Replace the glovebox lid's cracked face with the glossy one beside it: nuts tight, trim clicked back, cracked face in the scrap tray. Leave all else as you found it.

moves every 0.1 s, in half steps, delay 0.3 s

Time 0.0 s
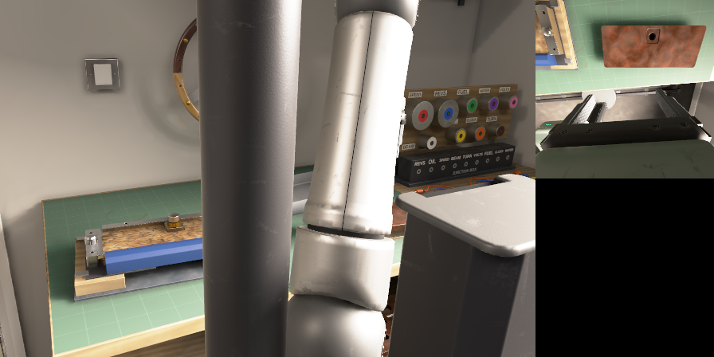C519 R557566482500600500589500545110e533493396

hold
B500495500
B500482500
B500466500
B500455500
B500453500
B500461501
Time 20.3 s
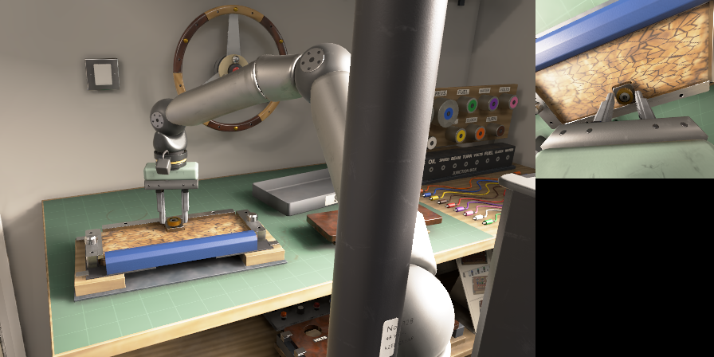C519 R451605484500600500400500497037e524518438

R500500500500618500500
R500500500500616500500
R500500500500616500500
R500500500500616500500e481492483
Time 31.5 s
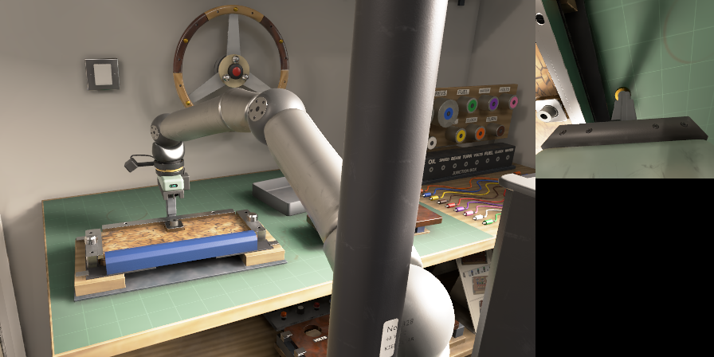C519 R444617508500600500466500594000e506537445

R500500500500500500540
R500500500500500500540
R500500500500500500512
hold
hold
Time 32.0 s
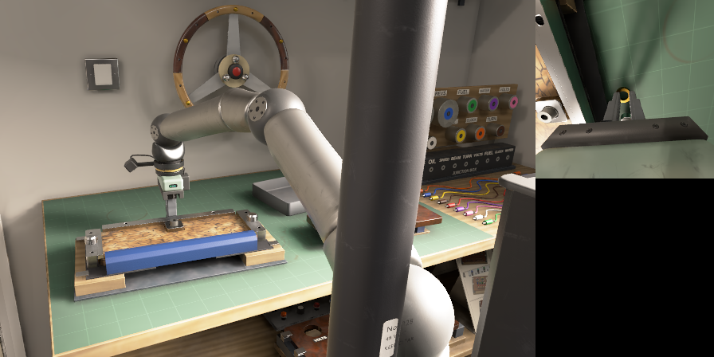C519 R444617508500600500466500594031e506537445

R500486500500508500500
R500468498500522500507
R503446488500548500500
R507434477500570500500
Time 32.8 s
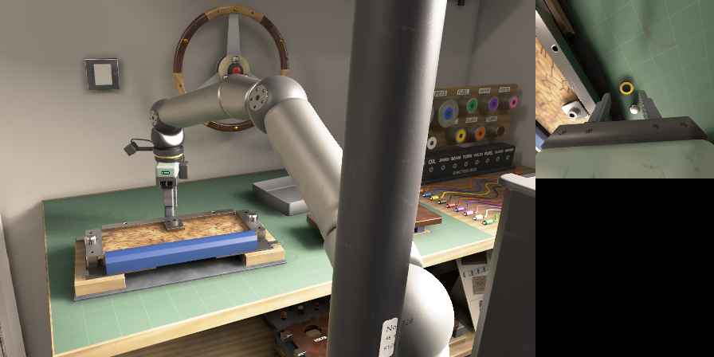C519 R445606506499600500500500600050e506530441

R519510433500584500500
R513524454498580500500
R507526477498568500500
R502520490498550500500
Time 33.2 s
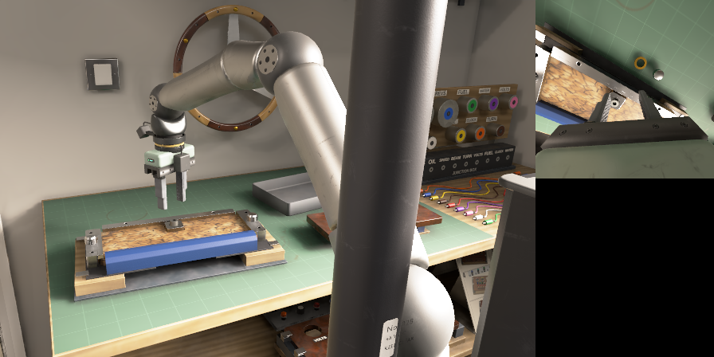C519 R449598490499600501560500580050e510512428

R500510498498528500500
R500504500
hold
hold
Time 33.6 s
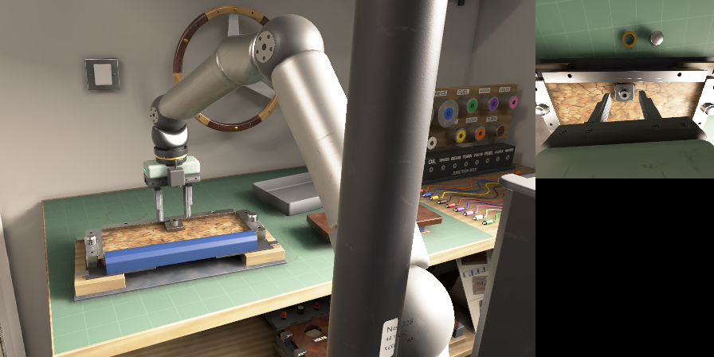C519 R451603483500600500592500540050e508509423

R500506500
R500514500
R500518500
R500516500
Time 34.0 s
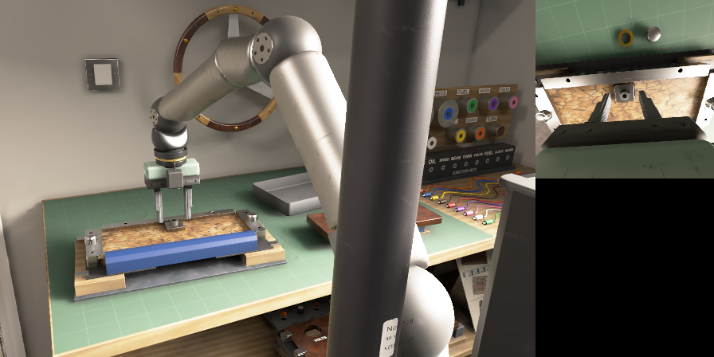C519 R451603483500600500593500536050e508509423

R500512500
R500508500
R500504500
hold
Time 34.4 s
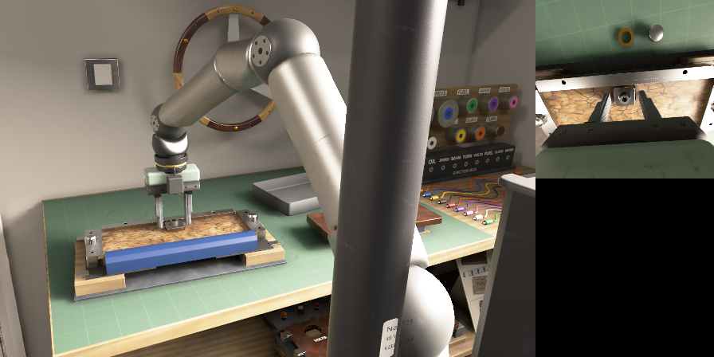C519 R451607483500600500593500537050e507510424

R500500500502500500460
R500500500502500500460
R500500500500500500460
R500500500500500500490
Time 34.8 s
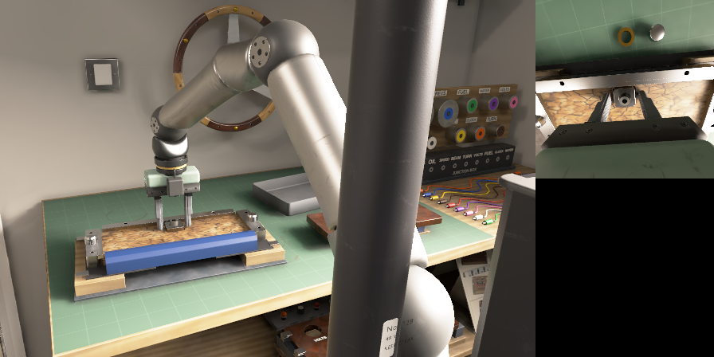C519 R451608483500600500593500537050e507510424

R500500500500500500490
R500500500500500500490
hold
hold
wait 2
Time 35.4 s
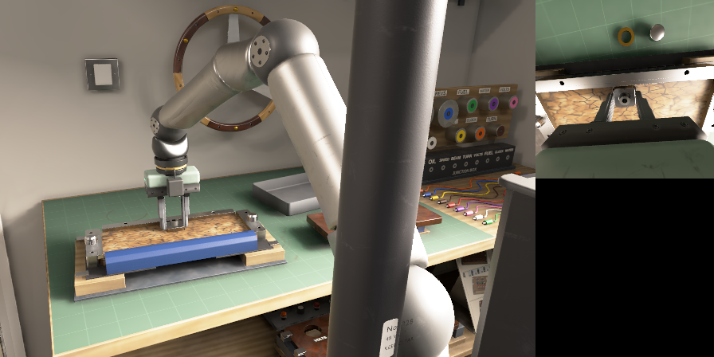C519 R451608483500600500593500537037e507510424

R500488500
R500474502
R495460503
R488456509
R464468533
R441488552
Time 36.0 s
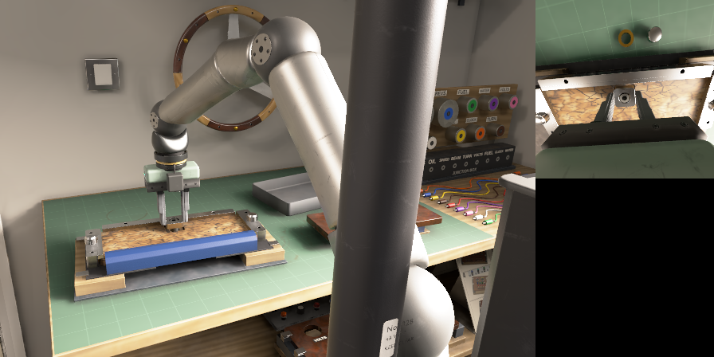C519 R451604484500600500593500537037e508509423

R431518558
R436540557
R448562548
R463574535
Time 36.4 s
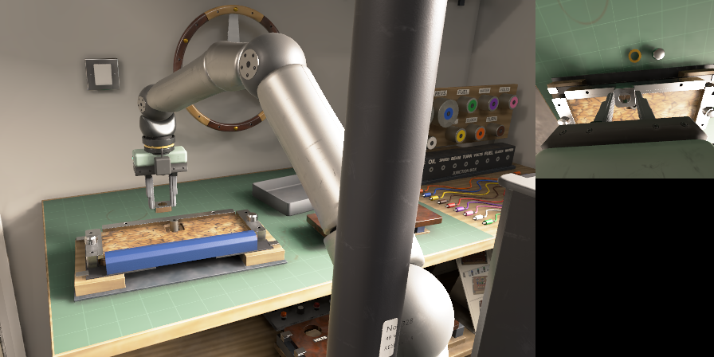C519 R442599492500600500593500537037e503515426

R479564520
R490548508
R498530502
R500520500
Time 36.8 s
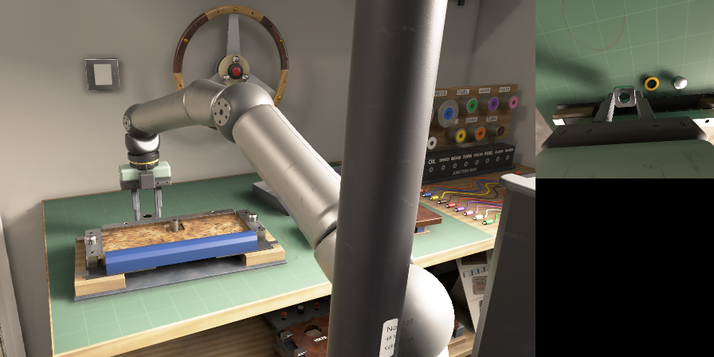C519 R431612501500600500593500537037e492534435

R502508500
R502502500
hold
hold
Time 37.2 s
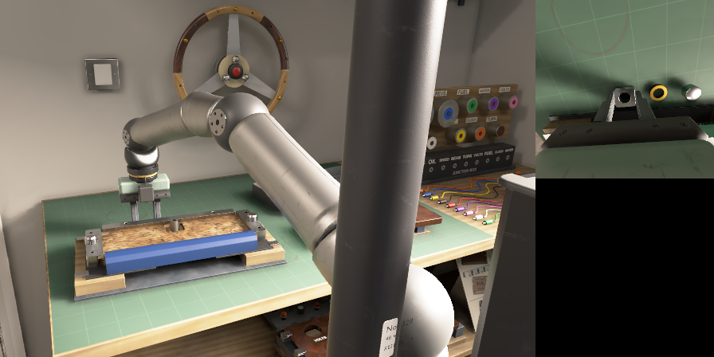C519 R431619501500600500593500537037e491538437

R500502500500500500513
hold
hold
hold
R500490500500502500500
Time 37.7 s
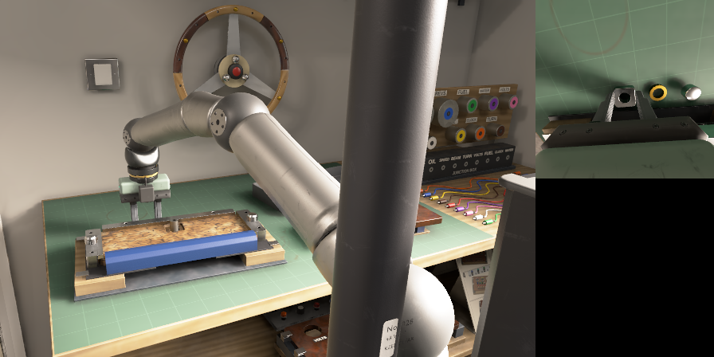C519 R431619501500600500593500537050e491538437

R498474498500506500500
R496454491500528500489
R491436475500560500500
R482430455500584500500
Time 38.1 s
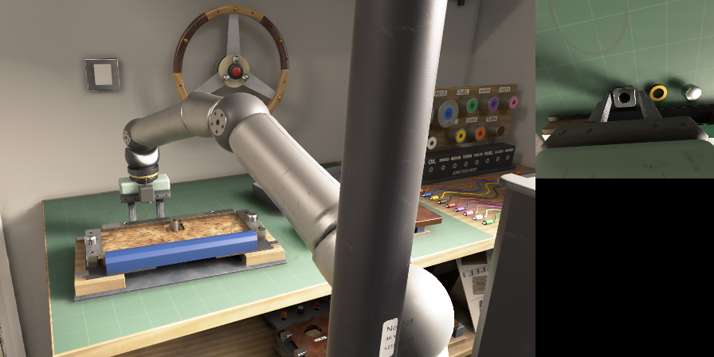C519 R431618501500600500593500536050e491538437

R472434434500594500500e492446453
R467450421498598500500e492448447
R467464412498600500500
R463478408500600500500
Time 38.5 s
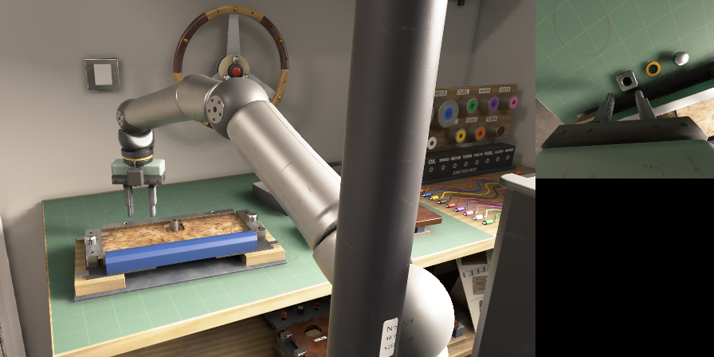C519 R429605496500600501600500496039e490530431

R462488407500598500500
R466498414500598500500
R471506428500598500500
R479510448500590500500
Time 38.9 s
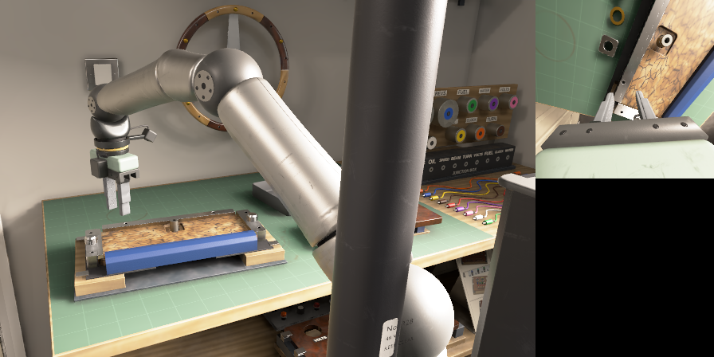C519 R421597477500600500570500429039e487519417

R488514473500574502500
R495512487500548502500
R499506496500520500500
hold
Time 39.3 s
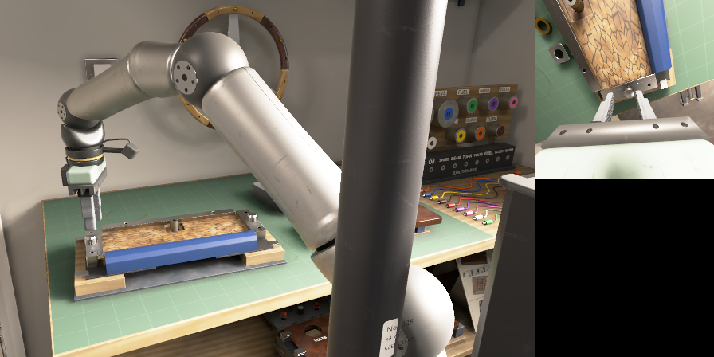C519 R415598461500600501505501400039e482515406

hold
hold
R500508502
R500518502
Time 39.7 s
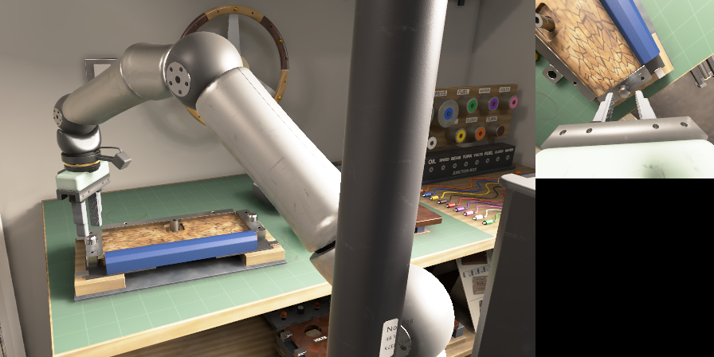C519 R414599459500600500483500401039e481515404

R500524500
R500524500
R500518500
R500510500498502500461
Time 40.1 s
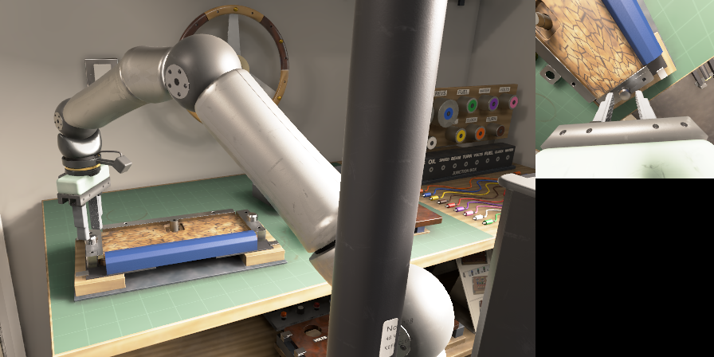C519 R414602460500600500483500401039e480515404

R500504500
R500502502500500500500
hold
hold
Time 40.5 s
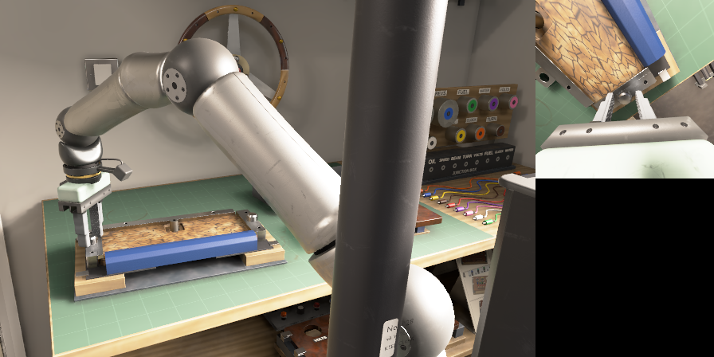C519 R414605460500600500482500402039e479517405

hold
hold
R500500500
R500500500500492500500
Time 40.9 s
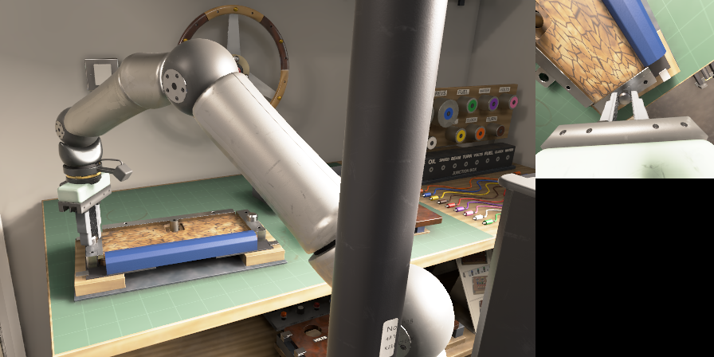C519 R414605460500600500483500401023e479517405

R500500500500450500500
R500500500500406500500
R500500500500388500500
R500500500500384500500
R500500500500382500500
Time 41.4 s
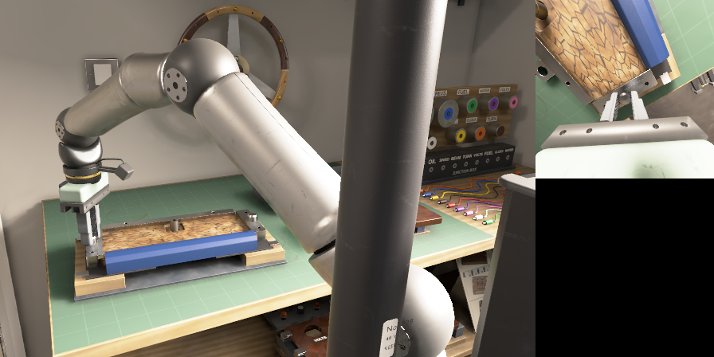C519 R414605460500600500499500400022e480517406

R500500500500382500500
R500500500500384500500
R500500500500384500500
R500500500500382500500e522506532
